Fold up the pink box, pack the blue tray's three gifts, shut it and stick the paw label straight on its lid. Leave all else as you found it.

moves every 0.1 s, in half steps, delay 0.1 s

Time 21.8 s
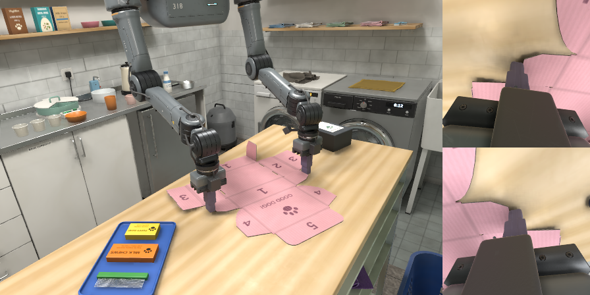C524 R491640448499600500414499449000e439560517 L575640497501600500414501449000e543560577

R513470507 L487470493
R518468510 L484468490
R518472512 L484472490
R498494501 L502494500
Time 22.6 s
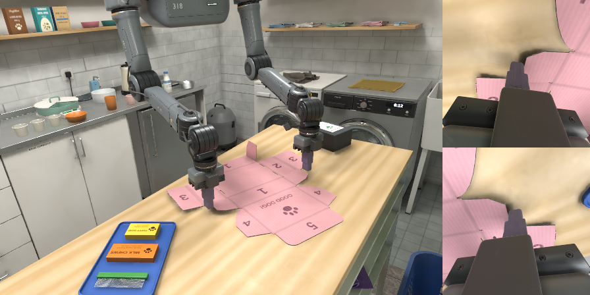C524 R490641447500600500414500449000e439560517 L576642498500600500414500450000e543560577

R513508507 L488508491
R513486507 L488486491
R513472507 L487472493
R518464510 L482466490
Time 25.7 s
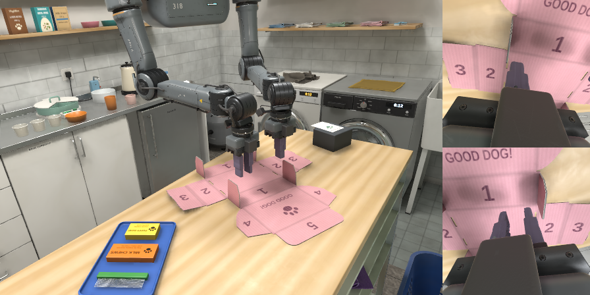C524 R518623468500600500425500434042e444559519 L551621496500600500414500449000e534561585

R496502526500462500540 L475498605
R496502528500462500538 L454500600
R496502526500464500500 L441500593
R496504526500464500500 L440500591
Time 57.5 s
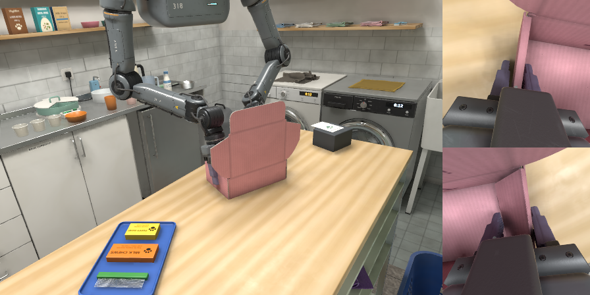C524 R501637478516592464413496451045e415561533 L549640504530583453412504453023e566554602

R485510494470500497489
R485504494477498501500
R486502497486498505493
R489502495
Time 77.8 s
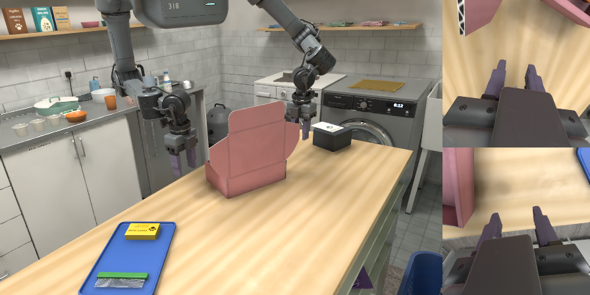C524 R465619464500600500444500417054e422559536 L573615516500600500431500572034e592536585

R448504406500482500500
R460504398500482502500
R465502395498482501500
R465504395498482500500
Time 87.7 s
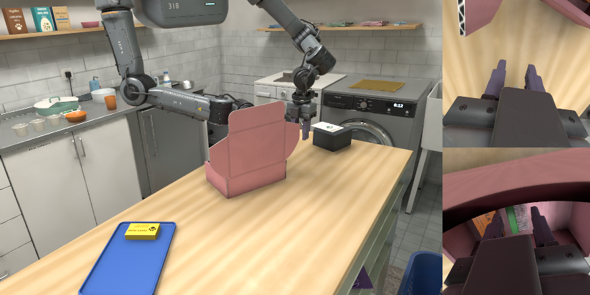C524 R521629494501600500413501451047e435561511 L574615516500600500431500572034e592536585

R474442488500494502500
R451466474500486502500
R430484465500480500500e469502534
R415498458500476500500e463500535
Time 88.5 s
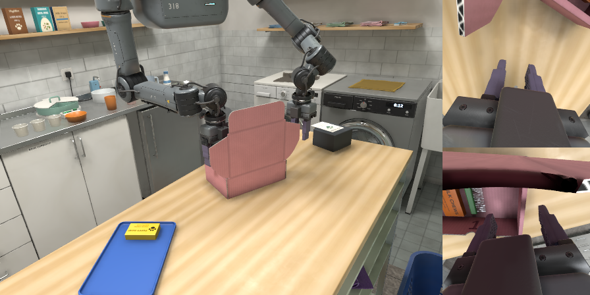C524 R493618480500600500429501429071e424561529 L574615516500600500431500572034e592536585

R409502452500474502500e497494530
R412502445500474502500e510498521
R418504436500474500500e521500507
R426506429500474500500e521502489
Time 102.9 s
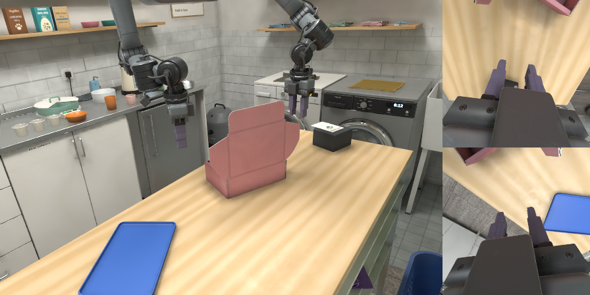C524 R470595473500600500523500403037e426540548 L571596527500600500432500573034e589516599

B446517495
B449516495
B456514496
B467510497
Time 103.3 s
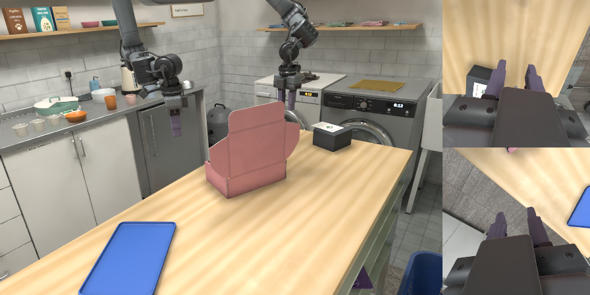C524 R463596497500600500521500402037e421540571 L565596549500600500433500574034e585516620

B481506498
hold
hold
hold
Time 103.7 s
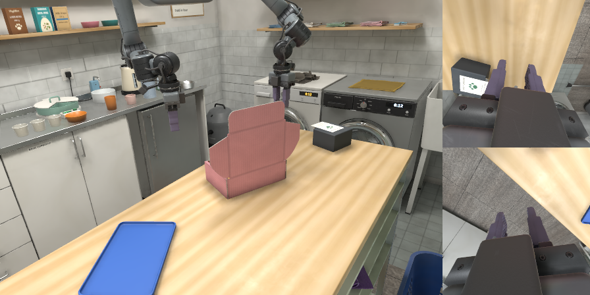C524 R462596505500600500521500402037e420540577 L563596556500600500433500574034e584516625

hold
hold
hold
R508502481500496498500 L505504479497504505500e508492492
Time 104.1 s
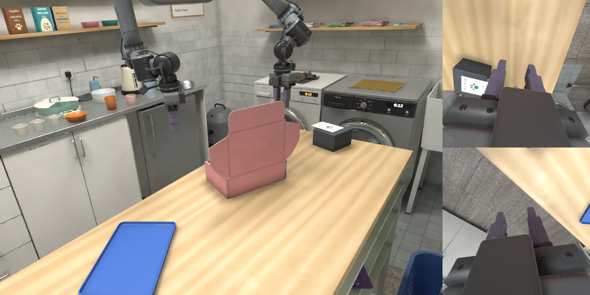C524 R462595504500600500521500402037e420540576 L563596556500600500433500574034e584516624

R518504459503494497500 L510508457493506513500e517484481
R529504437503492495500 L518510432488508518500e522478468
R534506426504488493500 L521512421487512522500e513486460
R536506416504486493500 L523514411484514525500
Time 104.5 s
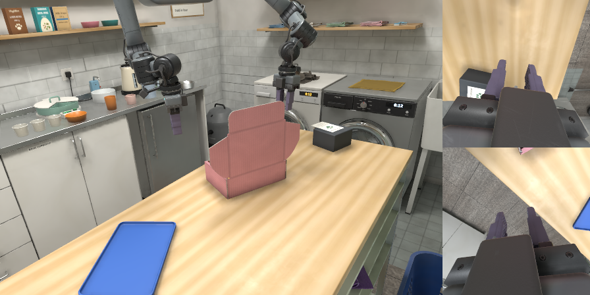C524 R466597494503600503526502403037e427541565 L566598545489599494437498578034e587513618

R537506412504486493500 L519514408483514527500
R537506412504486493500 L521514408484512525500
R537506414504486493500 L521512408484512525500
R536504418504488493500 L520512416484512525500
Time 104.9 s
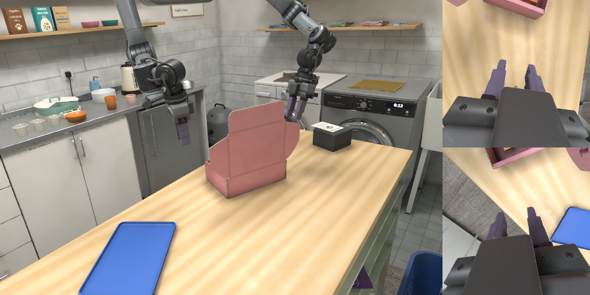C524 R474598475508599507537503407037e434538544 L571601525469594485446496584034e584514602

R534504426504488493500 L516512424486512523500e481476397
R540504435501490494500 L515510427490508516500e477466388
R546502445 L513504429e465462387
R550502460500498498500 L502504441e455462395
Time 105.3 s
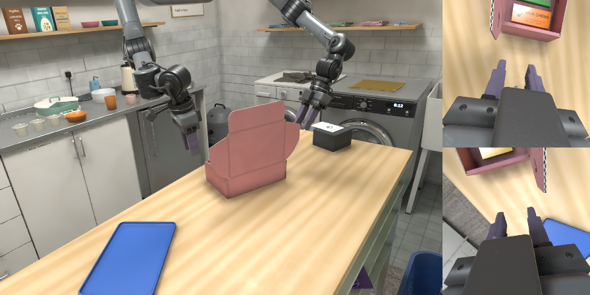C524 R483599459512599510544504410037e436532525 L574603508454586479453496588034e579507578

R553500486 L482502453500500498500e460474427
R550500506 L473500465e474492463
R540502515 L472502481e485502486
R526500512 L476502488500500500500e494506499
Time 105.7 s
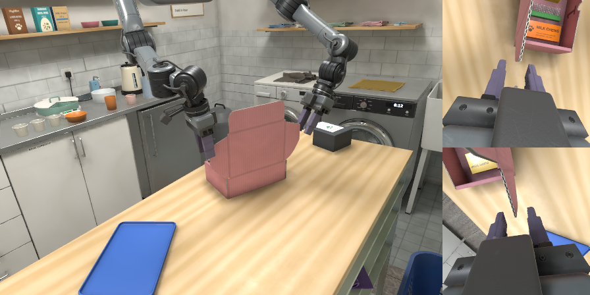C524 R494599457512599510545504411037e439528521 L570603498454587479454497588034e572504567

Le500504502
R503500503 L498502500
hold
R500500500500500500463 L498500500500500500465
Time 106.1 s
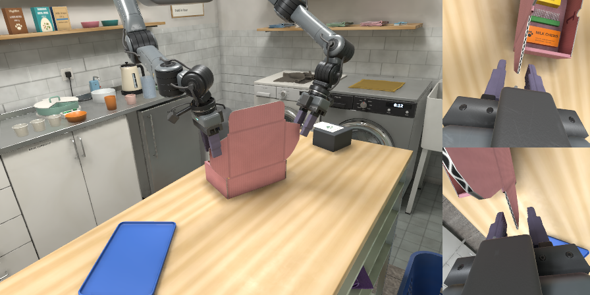C524 R496599458512599510545504411037e440528521 L567604497454587479454497588034e571504567

hold
L500500500
hold
hold
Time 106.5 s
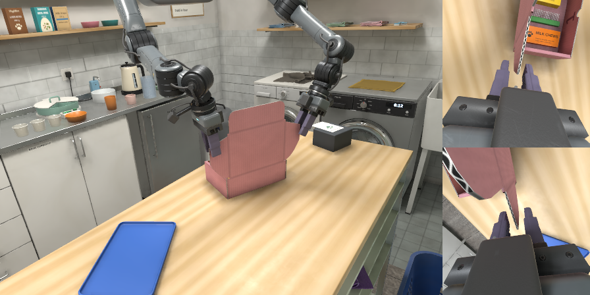C524 R496599458512599510545504411013e440528521 L567604497454587479454497588011e571505567

hold
R500500502500506500500 L495502503500494500500
R496500507500518500500 L492502508500482500500
R497500514500528500500 L492500515500470500500e528552593
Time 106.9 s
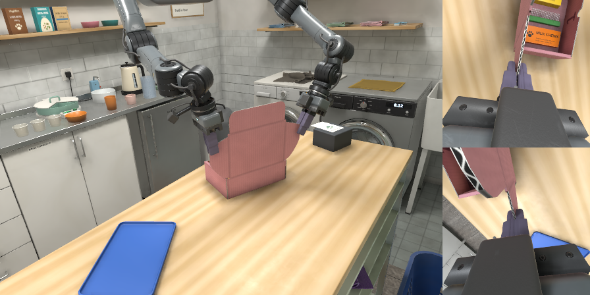C524 R496599458513599509539503408002e439529523 L567603497456587477448497586006e575508574

R496500516498534500500 L490500516500466500500
R496500516498534500500 L489500514499464498500
R498500516500534500500 L487500513499464498500
R498500518500536500500 L485500513498464500500
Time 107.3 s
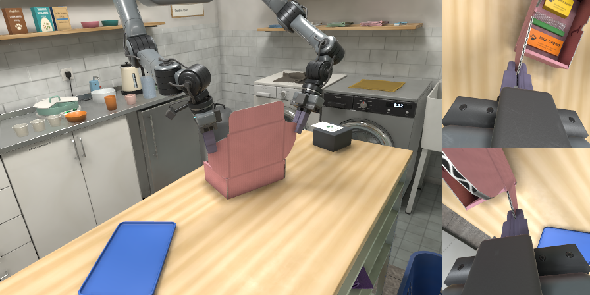C524 R495599461515599505519502402002e437534530 L565603500464587467430498571006e577517593

R500500518498536500500 L483500512498464500500
R500500518498534500500 L481502512496466499500
R502500517498534500500 L481502510496466499500
R502502517498534500500 L480502508496466499500
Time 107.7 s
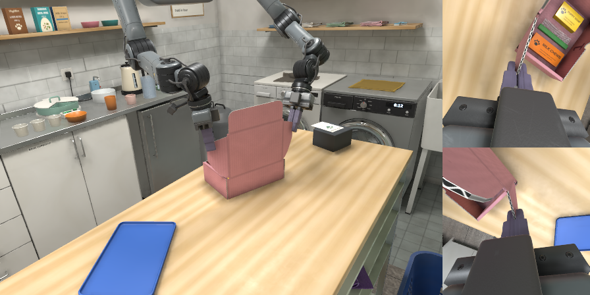C524 R494599465515599498489500401002e434537537 L561603504476587456412500547006e575523606

R504502519499534498500 L478502507496464499500
R504502519497532497500 L478502507496464499500
R506502520497532497500 L476504505496466499500
R506502520497534497500 L477504503494466499500
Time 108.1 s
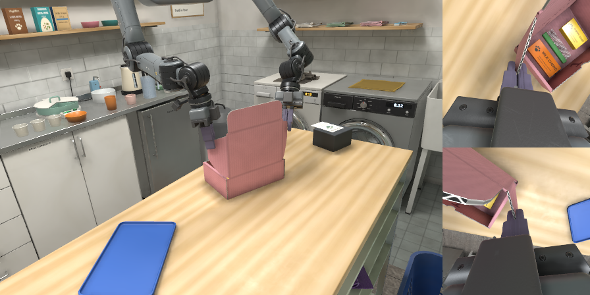C524 R494599468516598493467498406002e430539543 L558604505488586450403501525006e571528616

R506502520497534497500 L477504503494466499500
R506504520497532495500 L475504502494466499500
R508504518495532495500 L475506502494466499500
R508504518495532495500 L475506500492466498500
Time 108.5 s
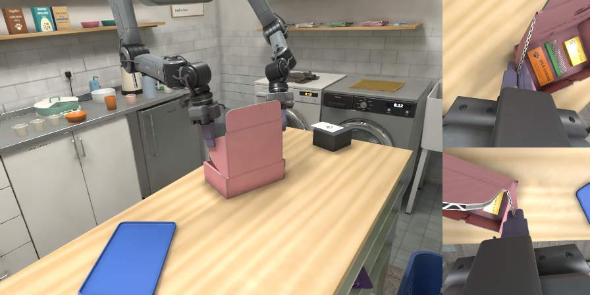C524 R495600472516598486443497418002e425540547 L553604506503584446400502498006e564532621

R510504517495532495500 L478506499492464498500
R510504517496532493500 L478506499492464498500
R510504517496532493500 L478506499492466498500
R510506517494534490500 L476508498490466498500
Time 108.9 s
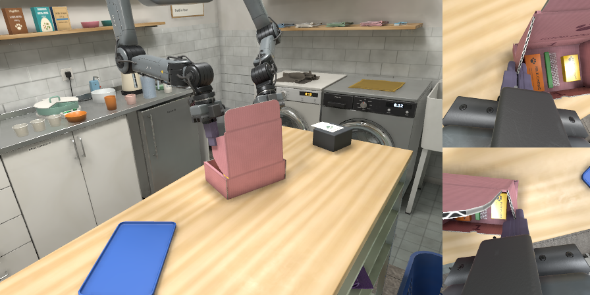C524 R497601476516596478424497435002e421541548 L549605507519581444404502471005e557535622

R508508518491532488500 L476510498486468497500
R503512521487528487500 L477514501481472495500
R501518523481522483500 L480520508475478492500
R496522524475514482500 L483524512472486487500
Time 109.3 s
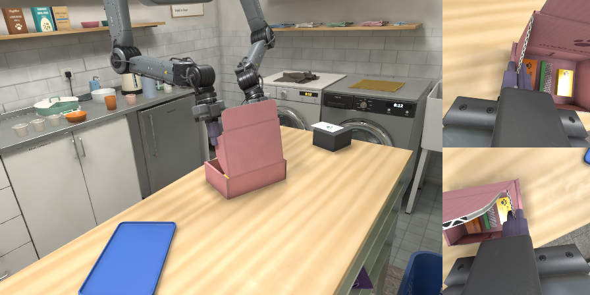C524 R498603480518592466411500454002e413541550 L545607507534573440414499450005e550538619

R491524522473506483500 L487526513473494485500e471510493
R489524520473500485500 L489526512473500483500e473508492
R490526518473498485500 L493526511474502481500
R490526516474496488500 L493526513474504481500
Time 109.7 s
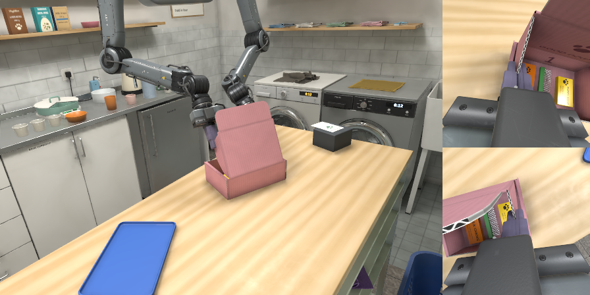C524 R496608484527580447410503457002e404541553 L542613510543554428416497446005e543540618

R491526514474494490500 L495526511475506482500
R491524510476494490500 L498524508477506482500
R492522508477494493500 L499522506481506483500
R494518507483494494500 L499518506485504486500
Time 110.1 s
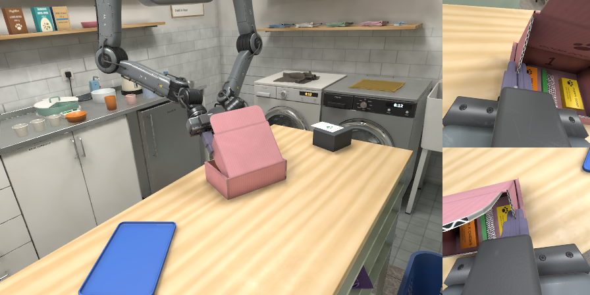C524 R494614487537564432412501453002e401541556 L542619513546532417413499451005e533541613

R497510505491498496500 L499510504492502492500
R500502502498500500500
R502500500
hold
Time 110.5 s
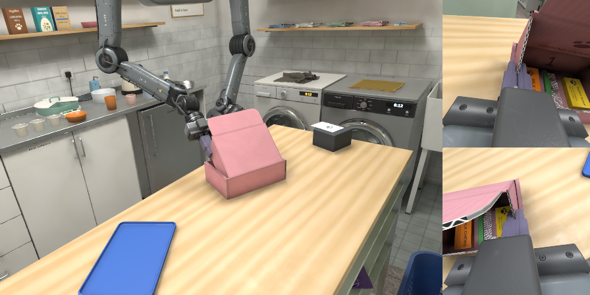C524 R494615488538560430412500452002e401541556 L542620513546527416412500452005e529542611

R500500500500500500520
hold
hold
hold
hold
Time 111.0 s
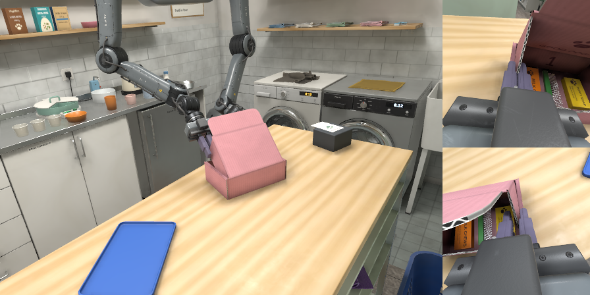C524 R494615488538560430412500452022e401541556 L542620513546527416412500452005e529542611

hold
R497496505
R490484518
R484470533500498502500
R486458542501492506500
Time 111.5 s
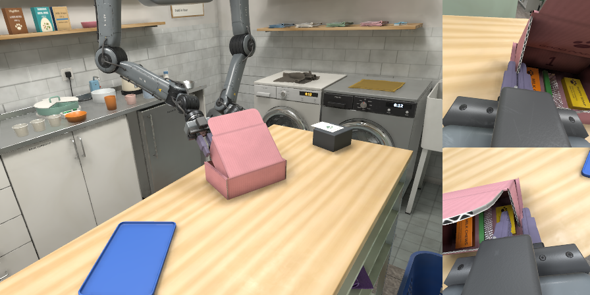C524 R492611491538560430413499451022e398540558 L542620513546527416412500452005e529542611

R490454543500486510500
R493458537500478516500
R499464531499474520500
R502464525499472522500
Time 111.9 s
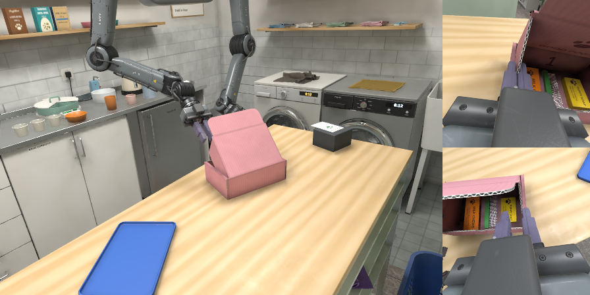C524 R490603499541564435420492441022e389538558 L542620513546527416412500452005e529542611

R506464528501472523500
R506464528501472521500
R508464527499472520500
R510464521499472522500
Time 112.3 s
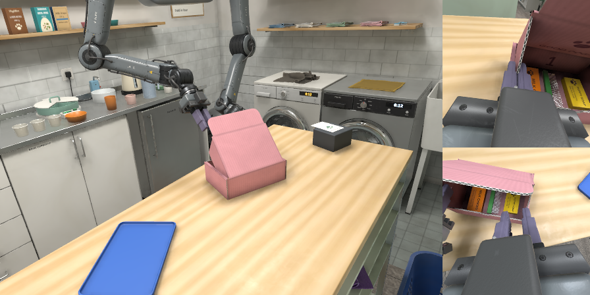C524 R491595505543571444437480425022e385536554 L542620513546527416412500452005e529542611

R513466515501472523500e502498466
R519468508501472523500
R524470502499472522500
R531472497501472521500
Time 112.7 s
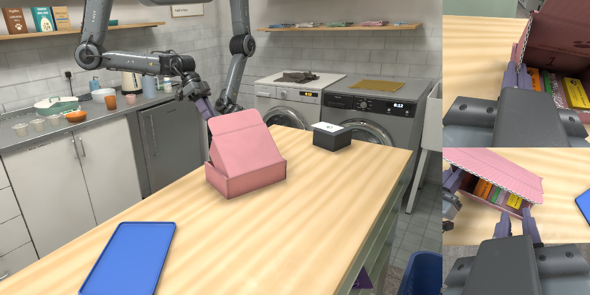C524 R495588508540579453458470414022e387536547 L542620513547527416412500452005e529542611

R533472491501472521500
R533472489501472523500
R535476490501472523540
R534480487501472521540
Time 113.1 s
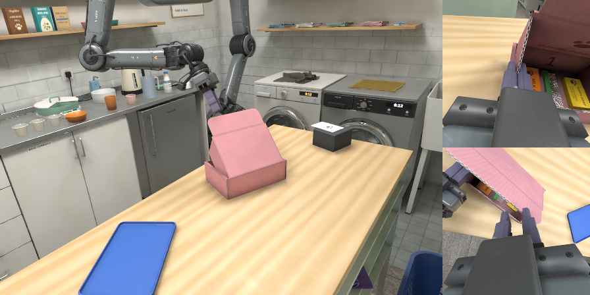C524 R502582506536585462483465408022e396538542 L542620513547527416412500452005e529542611

R535484483501472521540
R535488483501472523540
R537490482499472522537
R536494480499472522500
